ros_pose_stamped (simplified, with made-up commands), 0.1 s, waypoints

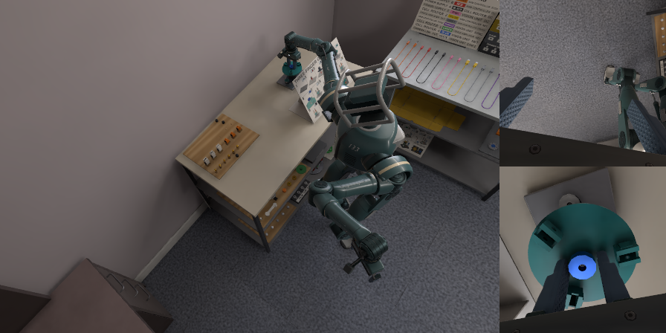R 28 -803 109, 1 0 -100, 45 -89 1, 33. L 314 475 379, 0 0 -100, 0 -100 0, 110. Base. Camera 610 650 1548, -5 -52 -85, -93 34 -15
right_pose: {position: {x: 0.0279, y: -0.8033, z: 0.1091}, orientation: {x: 0.973, y: 0.231, z: 0.003, w: 0.002}}
right_gripper: {position: 0.0333}
left_pose: {position: {x: 0.3136, y: 0.4748, z: 0.3788}, orientation: {x: -1.000, y: 0.000, z: 0.000, w: 0.000}}
left_gripper: {position: 0.1100}
base: {forward: 0.0000, left: 0.0000, turn_left: 0.000}

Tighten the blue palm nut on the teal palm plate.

right_pose: {position: {x: 0.0283, y: -0.8033, z: 0.1088}, orientation: {x: 0.886, y: 0.463, z: 0.003, w: 0.001}}
left_pose: {position: {x: 0.3138, y: 0.4746, z: 0.3785}, orientation: {x: -1.000, y: 0.000, z: 0.000, w: 0.000}}
base: {forward: -0.0002, left: 0.0001, turn_left: 0.000}
